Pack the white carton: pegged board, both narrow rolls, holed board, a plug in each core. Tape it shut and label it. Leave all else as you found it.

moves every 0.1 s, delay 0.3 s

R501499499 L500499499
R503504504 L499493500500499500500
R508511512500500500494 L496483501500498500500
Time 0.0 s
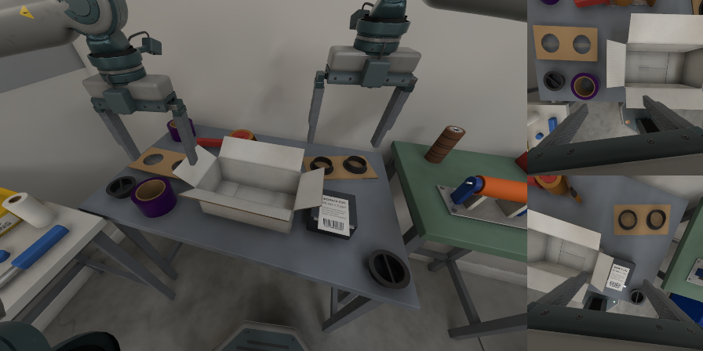C545 R543557339500600500599500489128e619502303 L443566335500600500599500489128e364513307

R515522524500499500500 L488477504500495500500
R522533536500497500490 L478476508500491500500
R528542546500496500500e508533511 L465485512500487500500
R532548553501495500491e507534511 L455499516500484500500
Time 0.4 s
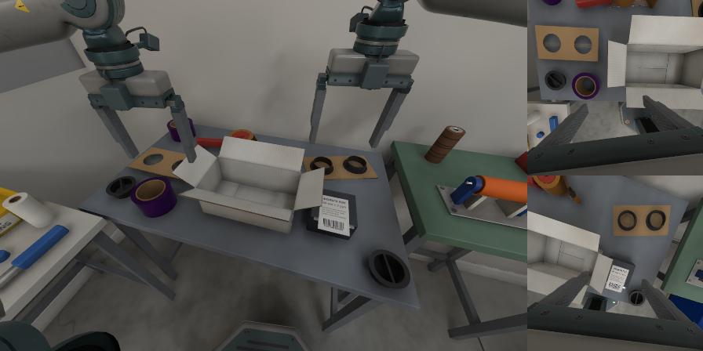C545 R544559341500600500599500489122e620503304 L442563335500600500600500490128e364513306

R535551557501494500500 L449519518500483500500
R536553558501493500493 L449538518500483501500e473530478
R536553559501493500500 L455554515500485501500e475534480
R537554559501493499500 L464566512501488501500e479535483
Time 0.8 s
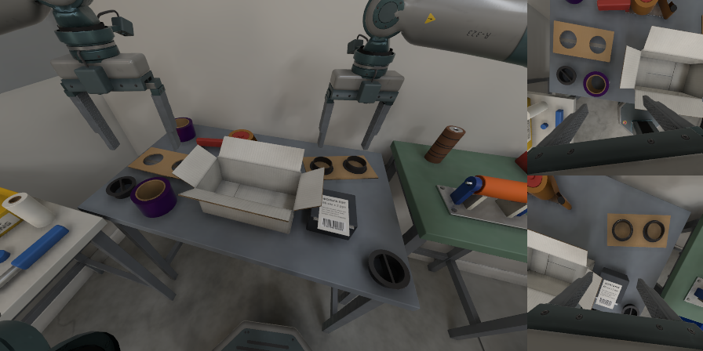C545 R554573358500600499600500494103e622514308 L429560340501600500600499506128e358516300

R535551556501494499500 L474569508501491501500e483532486
R533548552502495499500 L483566505501493501500
R528540544 L491555502
R521530534502498500500 L496542500
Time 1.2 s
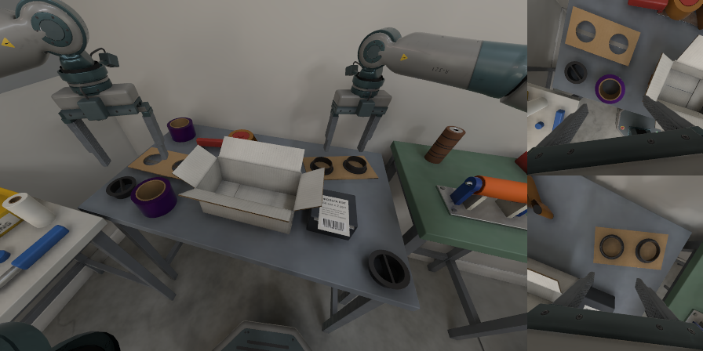C545 R565590376500600499600500502096e621526313 L417579345500600500598500521128e350527294

R514519522 L499527499
hold
hold
hold
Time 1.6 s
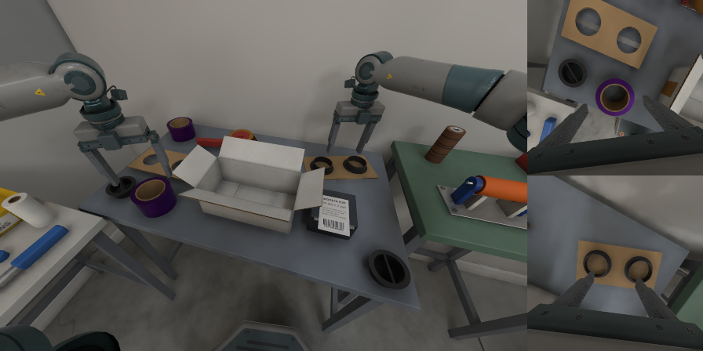C545 R572600388500600499600500505096e618532316 L414593345500600500597500524128e349532292

R501500500
hold
hold
hold
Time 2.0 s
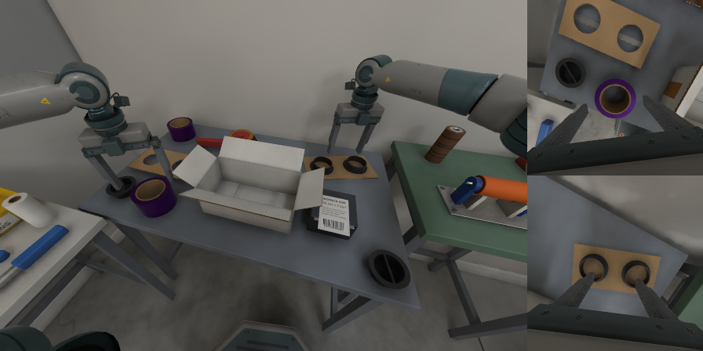C545 R573602390500600500600500505096e618534317 L414596345500600500597500525128e348534292

hold
R501498498 L501498498
hold
R501498498
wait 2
R500510499
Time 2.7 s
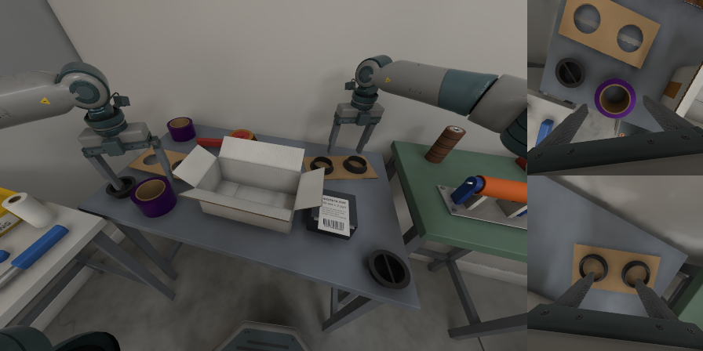C545 R573602390500600500600500505096e618533316 L414596345500600500597500525128e348534292

R500522499
R500534499
R500539499
R500536499
R500529499
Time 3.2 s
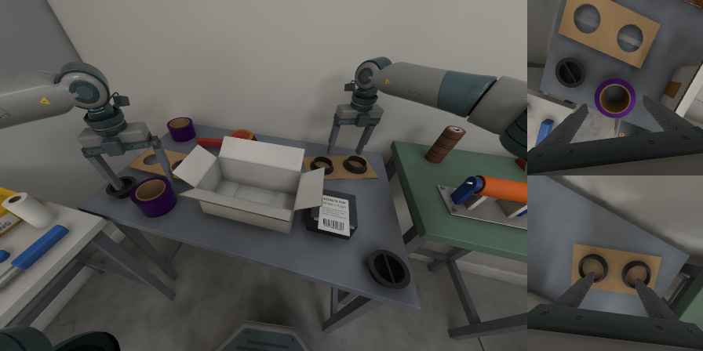C545 R573606390500600500600500505096e618536317 L414596345500600500597500525128e348534292

R500518499500500500500
R501509499
hold
hold
